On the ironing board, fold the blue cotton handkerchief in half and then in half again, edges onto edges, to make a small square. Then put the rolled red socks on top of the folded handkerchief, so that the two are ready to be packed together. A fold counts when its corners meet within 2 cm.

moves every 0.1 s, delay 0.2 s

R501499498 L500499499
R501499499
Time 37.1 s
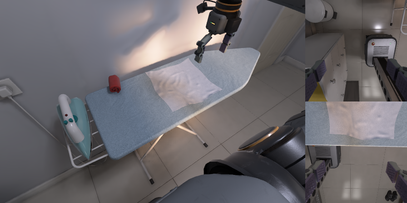C550 R549577367500600500585500553106e602530305 L382577263500600500585500553106e404498187

R502499504502501501500
R504498511504503502500
R508498521507506504500 L500500498
R512497530510509506500
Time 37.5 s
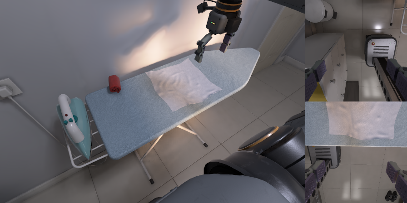C550 R550577367499600501585500552106e602530305 L382577263500600500585500553106e405498188

R516499539512512507500
R520500546514516508500
R524503552515519509500e500544511
R526506557516521510500e496555515
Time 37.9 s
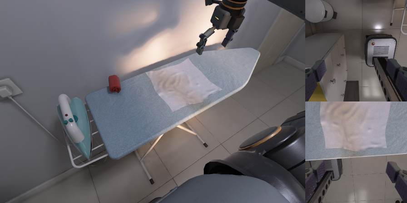C550 R554576379493599512591501542106e603537307 L382577263500600500585500553106e404498188

R527513559515523511500e488557518
R525520560513525511500e481557520
R521529559511526510500
R513538556508526509500
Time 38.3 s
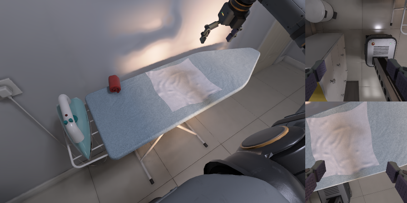C550 R563579399486594531598508519106e602553311 L382577263500600500585500553106e404498187

R502546552505526508500
R489552546503524506500
R474555541500521504500
R458555534498518502500
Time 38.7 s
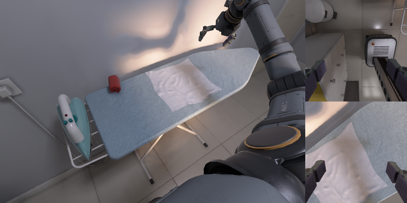C550 R567593418486590542597520489106e590572319 L382577263500600500585500553106e404498187

R443551527497514500500
R431545519497511497500
R422536512497507495500
R417527506497504494500
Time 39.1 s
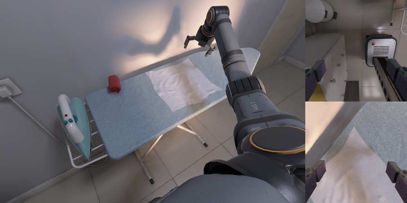C550 R552613430492591541592522469106e568584328 L382577263500600500585500553106e404498187

R415517500498501493500
R417509496499499492500
R423501493501497491500
R431496491502496491500
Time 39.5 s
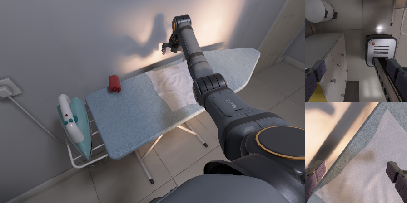C550 R525622433501593538592514464106e544585332 L382577263500600500585500553106e405498187

R442493491502495493500
R453492491502496494500
R466493493502497496500
R478495494501498497500
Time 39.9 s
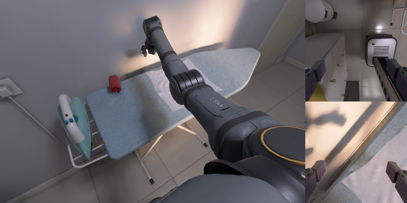C550 R501622430508592539595505468106e526581332 L382577263500600500585500553106e405498187

R490497496
hold
hold
hold
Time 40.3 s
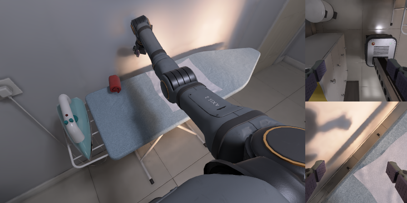C550 R493620429511591541596502470106e519577331 L382577263500600500585500553106e405499187

hold
hold
R502499497
R503498497
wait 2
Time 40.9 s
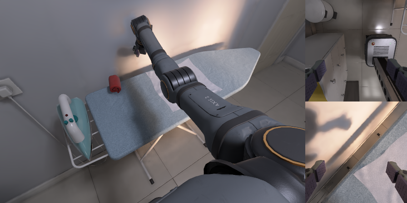C550 R493620429511591540596502471106e519578331 L382577263500600500585500553106e405499187

hold
R500500498501500500483
R499502496500500500500
R498506493499500500464
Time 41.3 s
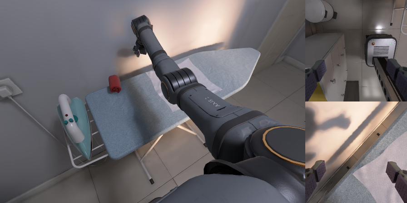C550 R493620428511591540596502471106e519578331 L382577263500600500585500553106e405499187

R497508492498500499500
R496510491497500499460
R496510491497500499469
R496510491497500499468
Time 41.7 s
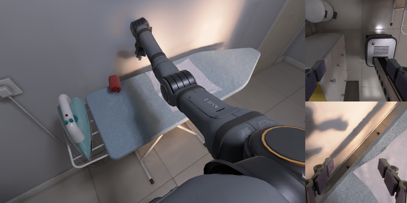C550 R493622427511591540596501471082e519580330 L382577263500600500585500553106e405499187

R496510491
R497508492498500499500
R498505494
R500501497499500500500
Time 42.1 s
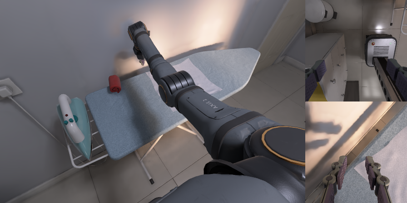C550 R491626424512592537596499471036e517580329 L382577263500600500585500553106e405499187

hold
hold
hold
hold
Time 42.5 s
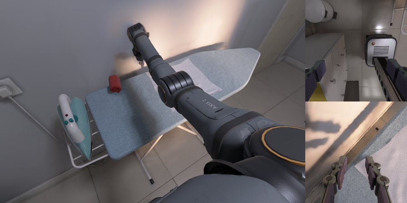C550 R490627423513593535596498471036e517580329 L382577263500600500585500553106e405499187

R500504493
R499509488501501500500
R499513486
R500513489502502500500
R502511495
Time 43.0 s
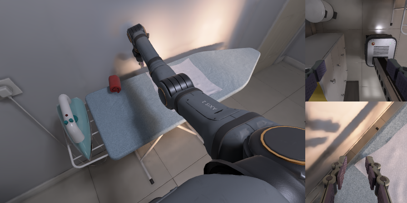C550 R490629422513593535596498470036e517583328 L382577263500600500585500553106e405499187

R503510499
R503508502
R503508503
hold
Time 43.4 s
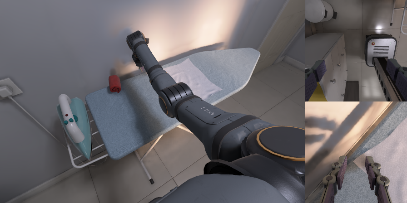C550 R490633420513592537595499469036e518588326 L382577263500600500585500553106e405499187

hold
hold
hold
R504502499500500500493
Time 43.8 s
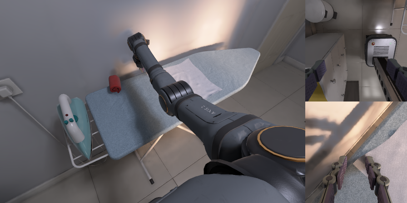C550 R490635421513592537595499469036e518587327 L382577263500600500585500553106e405499187

R506502498500500500486
R508502498
R508502497499500500479
R507502498
R506502498500500500493
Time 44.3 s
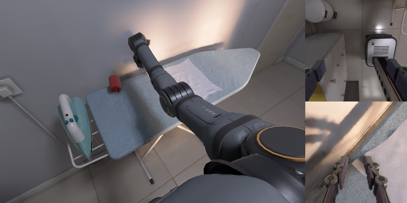C550 R491635421514592537595499469027e519588326 L382578263500600500585500553106e405498187

R507502497
R507502497500500500495
R507502497
R507502497
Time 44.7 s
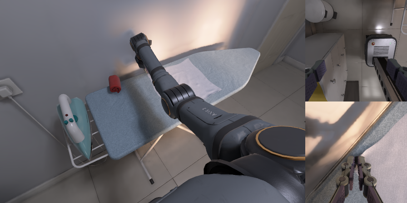C550 R493635420514592537595498469006e520590326 L382577263500600500585500553106e405498187

hold
hold
hold
hold
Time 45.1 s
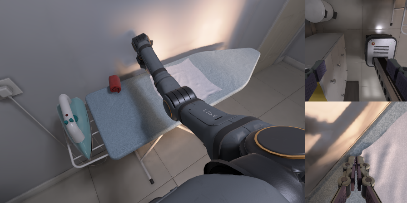C550 R495635420513592537595499469001e521592325 L382577263500600500585500553106e405499187

R504495496499502500500
R505487493499504501500
R506473489498507502500
R507463485498509504500
R510458480497512506500
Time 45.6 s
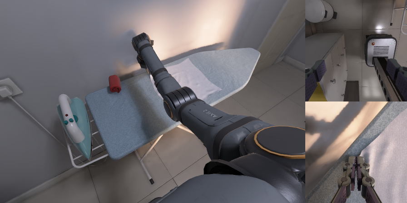C550 R495634418514592536594499467001e522592325 L382577263500600500585500553106e405498187

R512460475497514510500 L501499498
R514466473496516514500
R515472472496518518500
R517476472496520521500
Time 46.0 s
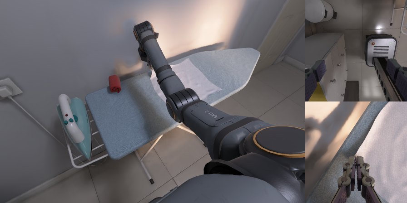C550 R498621413512594532589504455001e525594325 L382577263500600500585500553106e405499187

R518477470496520522500
R518478469496520522500
R518479468495519522500
R517483468495519522500
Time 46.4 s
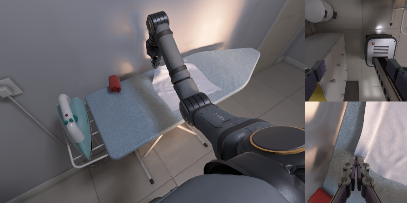C550 R503613404498596528577519439001e537598324 L382577263501600500585500553106e405498187

R517489467495520521500
R517497465491521515500
R518505462486522509500
R518514462482522504500
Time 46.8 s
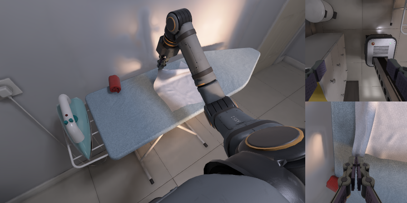C550 R509606392478594527550534420001e558600321 L382577263501600500585500553106e405498187

R517522462481523502500
R517529464482522500500
R516532465484520499500
R516534467487518497500
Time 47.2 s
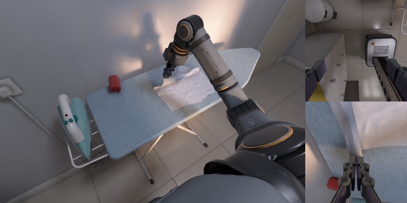C550 R515610380476596517524522406001e573598317 L382577263500600500585500553106e405498187

R514534470490515496500
R510528477493512496500
R507520483495508497500
R504510491
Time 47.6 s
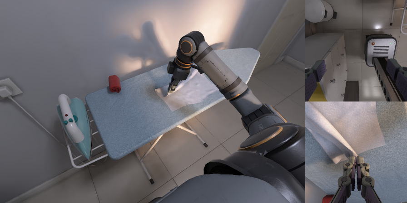C550 R520622369482598506502506400001e583597311 L382577263500600500585500553106e404498187

hold
hold
hold
hold
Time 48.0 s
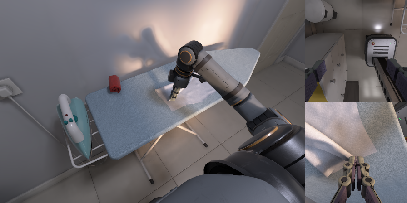C550 R522628364485599503495502400001e585598308 L382577263500600500585500553106e405498188

hold
R500499499
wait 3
R503503495499500499500
R505507491498500499500
R508512487497500498500
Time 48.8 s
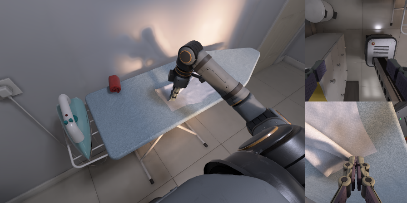C550 R522628364485599503495502400001e585598308 L382577263500600500585500553106e405498187

R509514485
R509513485498500498500
R508510487498500499509
R505506490
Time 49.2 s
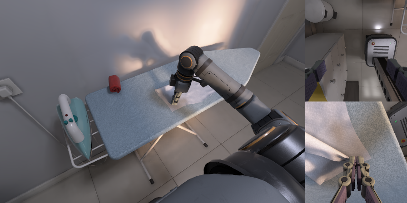C550 R524631361486599500495499400001e588597306 L382577263500600500585500553106e405498187

R503502493499500500513
R501498495
R500495497500500499500
R500489499501500497500
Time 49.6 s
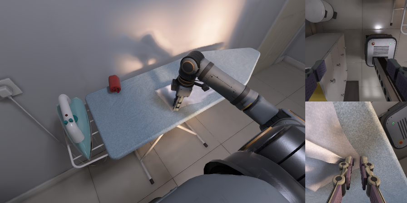C550 R526634357488599498495498400014e592594305 L382577263500600500585500553106e404498188

R498485503502500496500
R496486510501500498500
R493493516500500501500
R494503517499500503500
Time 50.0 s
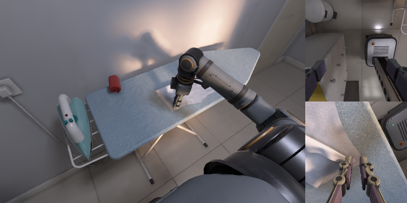C550 R525631358491600500495499400014e590595306 L382577263500600500585500553106e404498188

R495510512499500503500
R498513506
R500513501
R501508499
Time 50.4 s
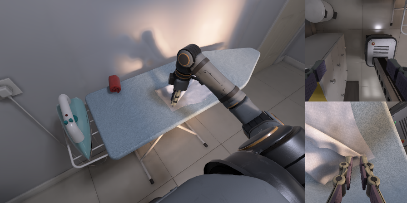C550 R523632363488599498495497400014e583600307 L382577263500600500585500553106e405498187

R500504499500500500509
R500501497
R500500496500500500517
R500500494
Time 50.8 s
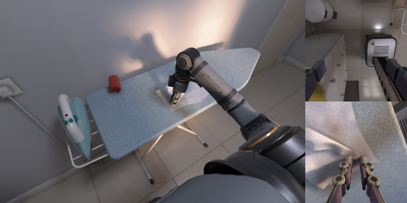C550 R523635364488599498495497400014e581602306 L382577263500600500585500553106e404498188

R500500493500500500509
R500500493
R500500493500500500512
R500501493
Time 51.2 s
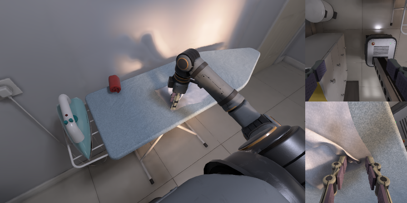C550 R523635362488599498495497400040e582602306 L382577263500600500585500553106e405498188

R500500493
R501500495
R501499497
R501496498
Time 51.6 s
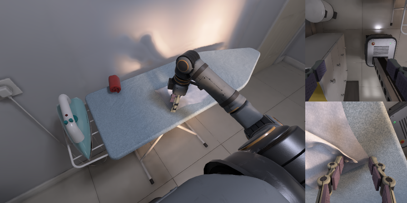C550 R523635360488599498495498400049e584602305 L382577263500600500585500553106e405498188

R501491498
R501484499
R501480499
R500481499
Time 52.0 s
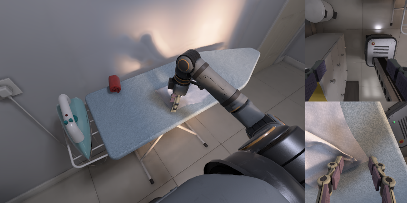C550 R523634359488599498495497400049e585601305 L382577263500600500585500553106e405498188

R500485499
hold
hold
hold
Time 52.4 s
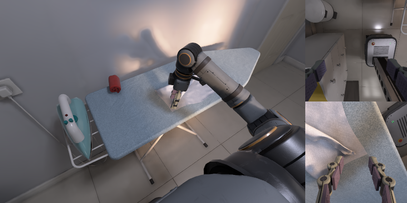C550 R523628359488599498495497400049e585598307 L382577263500600500585500553106e405498188

R501499499
hold
R501498500500500500497
R503494504502498500500
R505489510504496499493
R509481519507492498500
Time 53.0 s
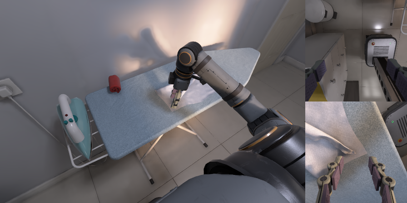C550 R523627359488599498495497400049e585598308 L382577263500600500585500553106e405498188

R512476528509490497497
R516474539511488496500
R519477547512488494500
R522482552512490491500
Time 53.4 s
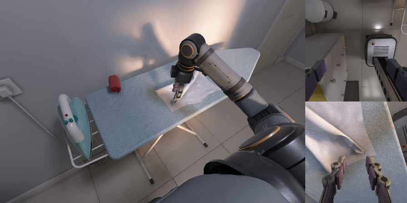C550 R526621367490599505505506400038e585595310 L382577263500600500585500553106e405498188

R523486555512491489500
R522491556512492488500
R522495557511493487500
R522501556508493484500
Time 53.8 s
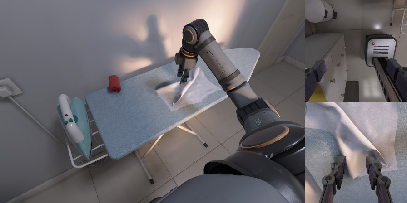C550 R533615386498598517518517403038e578595316 L382577263500600500585500553106e404498187

R523507556504492482500
R522514554499491478500
R520519551496490476500
R517522545494491476500
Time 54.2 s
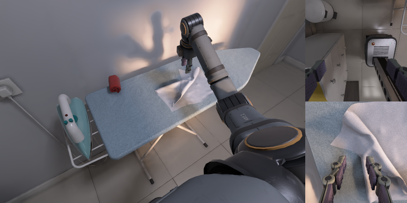C550 R541616406513596525531520407038e564596323 L382577263500600500585500553106e404498187

R514520538495492479500
R511515528497493484500
R508510519498495488500
R504505510500497493500
